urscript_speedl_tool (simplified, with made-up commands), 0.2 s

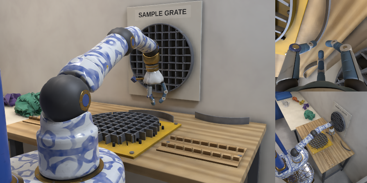R 80 273 1243, 10 98 15, 51 -18 84, 29, tips 0 -22 146, 19 12 147, -19 11 147. Base. Camera 354, 0 18 98, 100 2 0

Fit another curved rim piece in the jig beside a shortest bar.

speedl(in_tool([0.029, 0.010, 0.064, -0.04, 0.01, 0.00]), a=5)
rq_move(204)
set_thumb([0.000, 0.000, 0.000])
set_index([0.000, 0.000, 0.000])
set_middle([0.000, 0.000, 0.000])
set_base([0.000, 0.000, 0.00])
